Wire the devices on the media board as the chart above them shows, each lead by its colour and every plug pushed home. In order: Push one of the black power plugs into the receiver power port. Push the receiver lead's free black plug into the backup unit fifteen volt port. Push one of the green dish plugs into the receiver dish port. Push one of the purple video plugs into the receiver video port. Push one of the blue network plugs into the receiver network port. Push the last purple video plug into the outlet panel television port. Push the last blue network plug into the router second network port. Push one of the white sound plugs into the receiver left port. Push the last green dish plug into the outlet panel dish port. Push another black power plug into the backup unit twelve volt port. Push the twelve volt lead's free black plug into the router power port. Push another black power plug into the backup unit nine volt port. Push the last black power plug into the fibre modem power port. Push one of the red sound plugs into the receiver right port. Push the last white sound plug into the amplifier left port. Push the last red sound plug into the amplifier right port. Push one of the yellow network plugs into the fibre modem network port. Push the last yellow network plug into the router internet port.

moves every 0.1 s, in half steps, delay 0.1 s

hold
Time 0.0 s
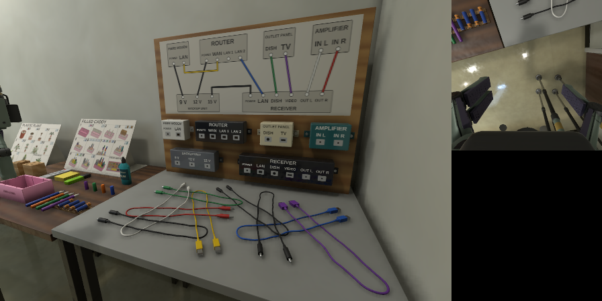C515 R384535349500600500582500442120e335492275

Re497510503
Re494524511
hold
Re498512506
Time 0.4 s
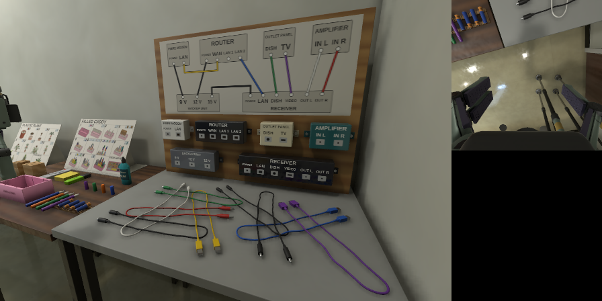C515 R384535349500600500582500442120e335494276

hold
hold
hold
B502499501
B508495505
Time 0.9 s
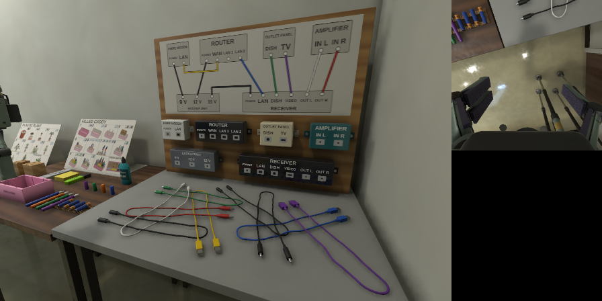C515 R384535349500600500582500442120e334496276

B519489512
B530483520
B540477526
B548473531
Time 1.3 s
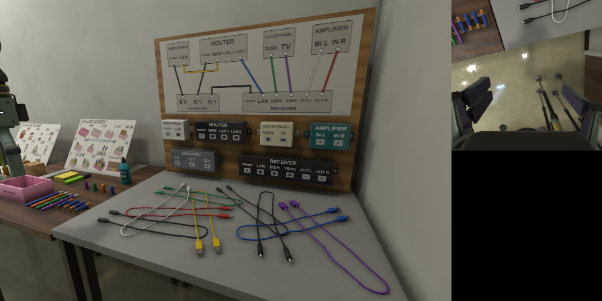C515 R386535352500600500584500445120e339496278

B553471534
B555470536
B555470536
B552472533
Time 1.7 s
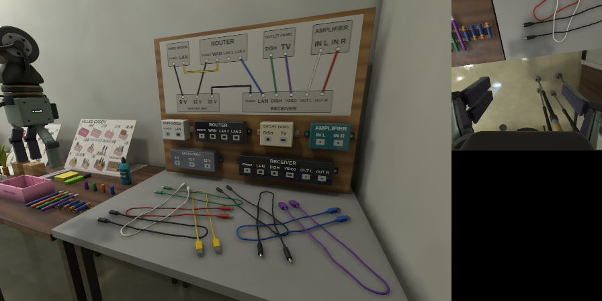C515 R394535364500600500589500454120e355496285

B547474530
B539478526
B530483520
B521488514
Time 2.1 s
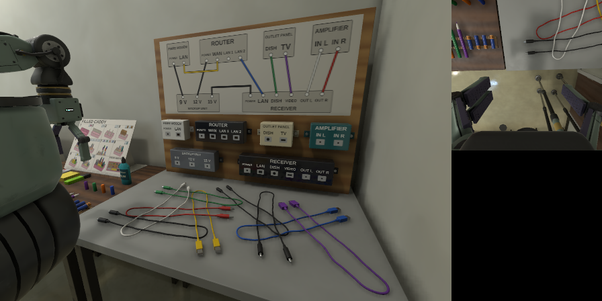C515 R400536375500600500593500462120e368496293

B510494507
hold
hold
hold
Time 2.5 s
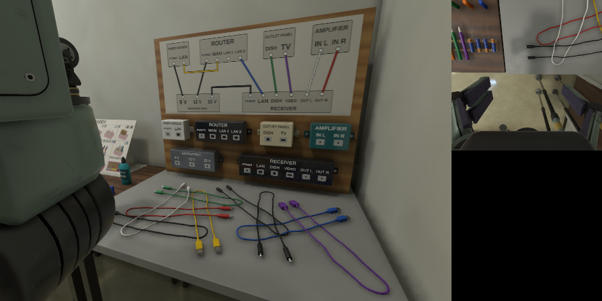C515 R401535378500600500594500465120e371496295

hold
hold
hold
R527506509500494500494
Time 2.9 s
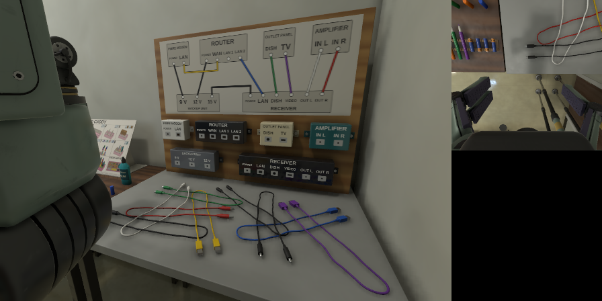C515 R401535378500600500594500465120e371496295

R557512519502488501484
R584518527503482499500e514484542
R600522530503478499478e520480555
R611522534503476499500e525480567
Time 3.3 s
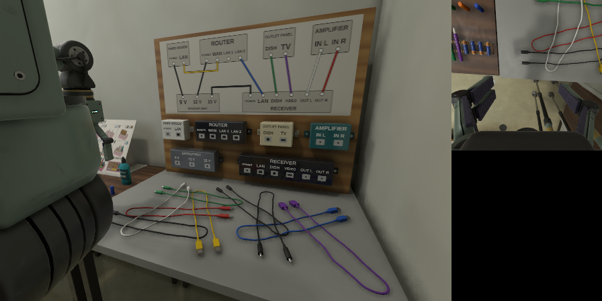C515 R411538382500600501596500472108e373494301

R611522534504476499483e526492576
R613522534504476499500e527510586
R611524534505476497482e531526592
R610524536505476497500
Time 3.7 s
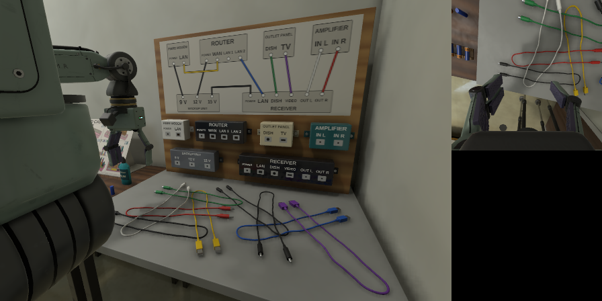C515 R436543389500600503600501490083e379492318

R610524536504476499487
R611522534504476499500e558518592
R609522533504476499482
R608526537504476499500
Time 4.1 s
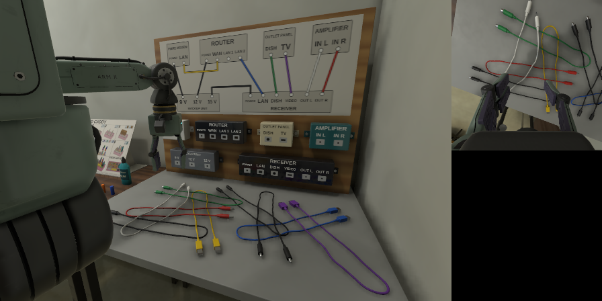C515 R460548397499600506600501509062e389495338

R609524540504476499483
R605526547504476499500
R597528559504476499483e592502561
R587532570504476499500e593508556
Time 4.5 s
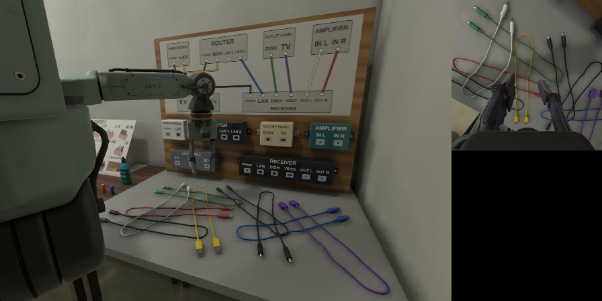C515 R483554406497600507596501527040e407496356

R575534579506476500486e593518551
R564544582504478499500e588528545
R553554576504480501500
R528556549504488501500
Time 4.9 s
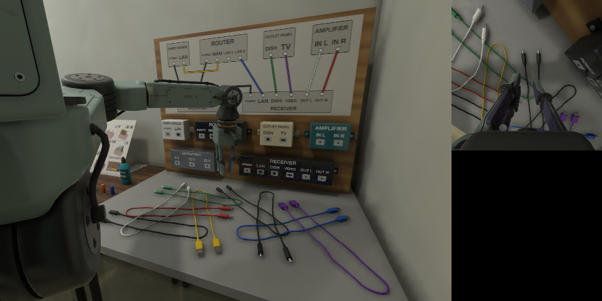C515 R500562423495600509590501544021e428500368

R507552523
R495528509
hold
R498500499
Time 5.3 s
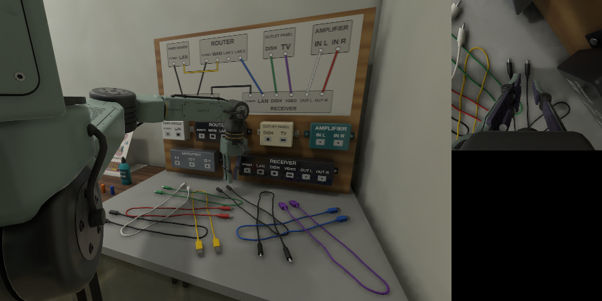C515 R504572430494599510588501548021e434506371

hold
R497502501
R499518504
R499536504501498498500
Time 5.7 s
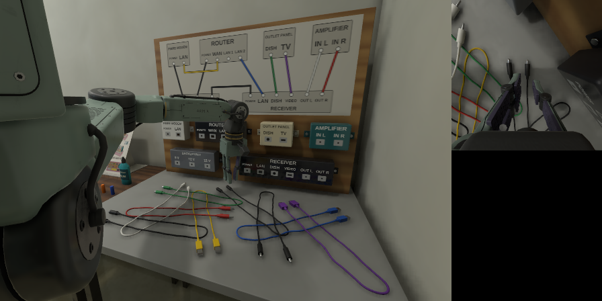C515 R504572430494599510588500548022e434506371

R499542504e499516504
R499534504e501510503
R497528503
R499524504
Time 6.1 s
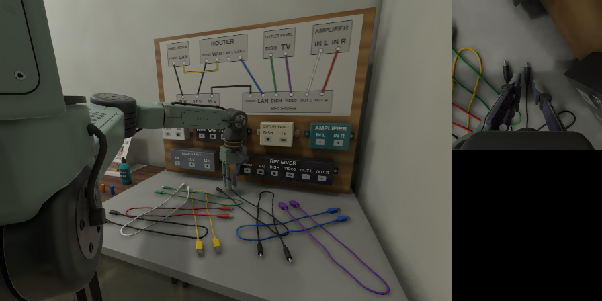C515 R504580430495599510587500549022e434510372

R499516502
R500506500
hold
hold
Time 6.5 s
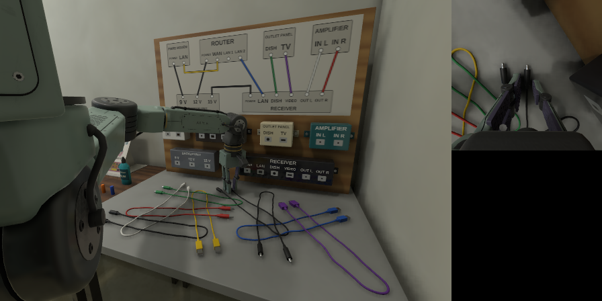C515 R504583431495599510587499549022e434512372

R500504500500500500487
hold
hold
hold
hold
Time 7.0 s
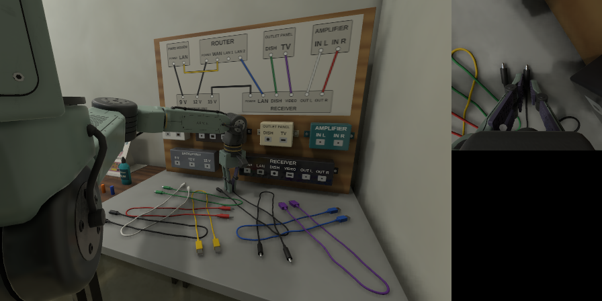C515 R503583431495599510587500549012e434512372

R500502500
hold
hold
R501470498502502501500
R499438496502508501490
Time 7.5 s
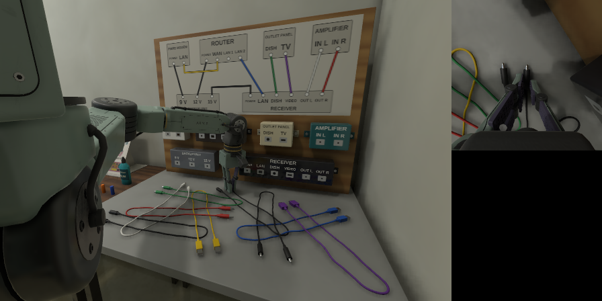C515 R503583431495599510587500549011e434512372

R494416479500536500500e476454484
R493418464497566501500e464458480
R513438460497584501500e477474486
R538468466497588501500
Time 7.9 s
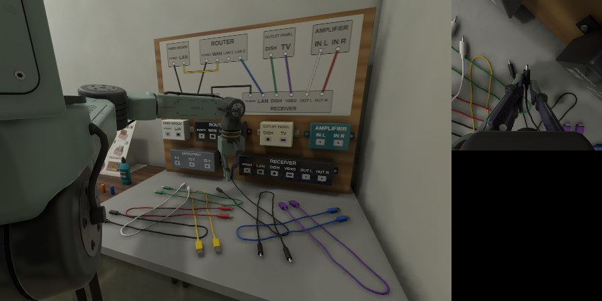C515 R503567427498599512597499524011e429504369

R554502488500574500500
R556526510500556500500
R541524528500530500500
R526510538e537508510
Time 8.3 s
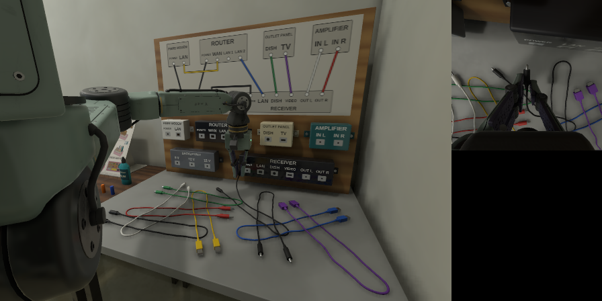C515 R512566424504599511595500470011e433507371

R510500526
hold
R500500500
hold
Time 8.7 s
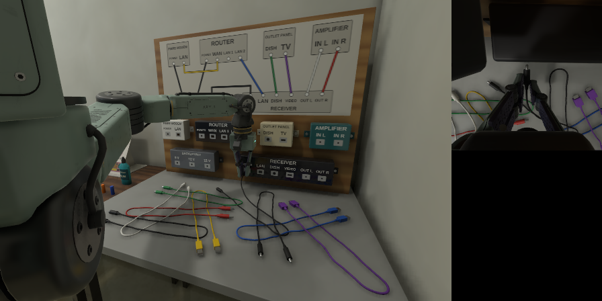C515 R516567429504599511594500466011e438508372

hold
R503502505500502500500
R503502509
R505502510
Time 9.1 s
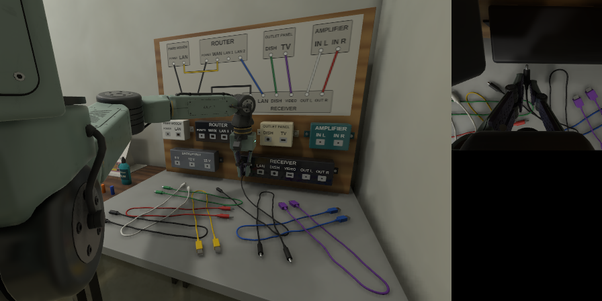C515 R516567430504599511594500465011e438508372

R505500510
R503498509503500499500
R505500510507500498500
R505500512509500497500
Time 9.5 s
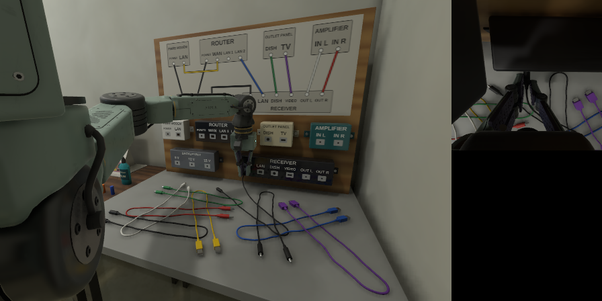C515 R517567431504599512594500465011e440508373

R506500513509500497500
R507498517508500496500
R508498520508502496500
R508498520
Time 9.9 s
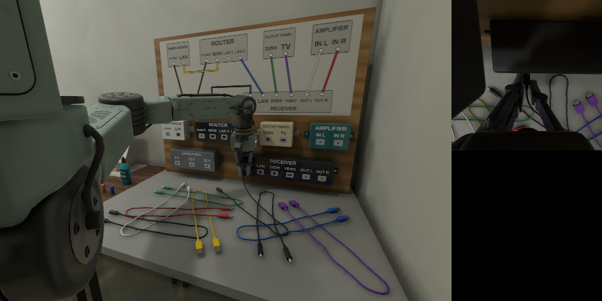C515 R517567433505599515594500465011e439509373

hold
hold
R502500507503500499500
R500500500500500500510
hold
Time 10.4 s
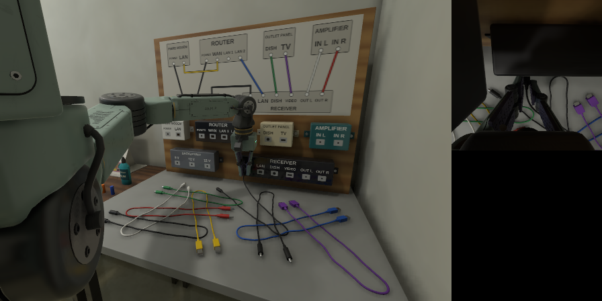C515 R517567433505599515594501465011e439509373

R501502498
hold
R497498497
R492482480
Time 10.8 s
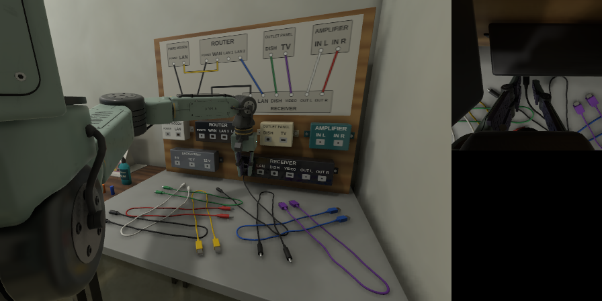C515 R517568433505599515594501465021e439509373

R481464462500496500500e470470488
R462460456498470499500e456458479
R445468461496440501497
R441488481496424501500
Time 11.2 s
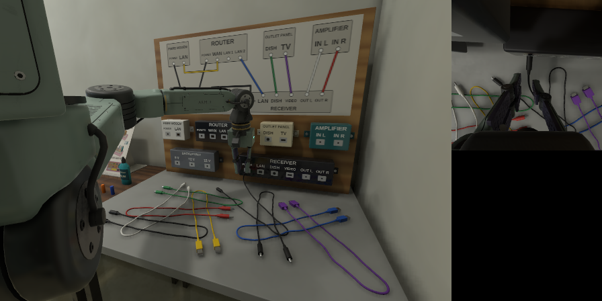C515 R513561426504599516597500474021e433503370

R441506500494416500495e478486489
R443524509494414498500e483494493
R448532511496420499500e486506498
R468544508496450499500e491514501
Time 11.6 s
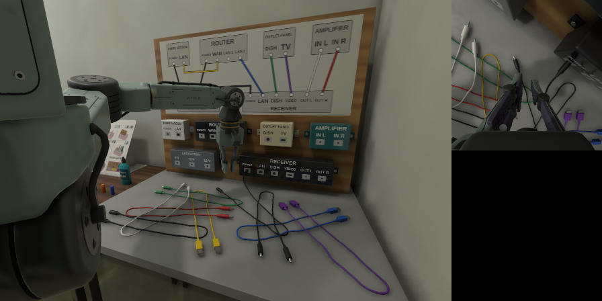C515 R500562424496599512594500534016e427500367

R485548508498478499500e494522504
R494534504e499516504
hold
hold
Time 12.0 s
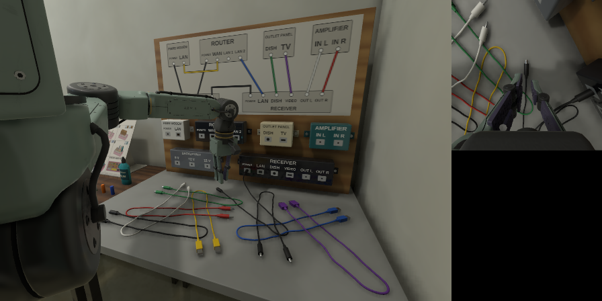C515 R495571426494599509583500555016e426504368

hold
R499520502502502501500
R497538503
R495544503
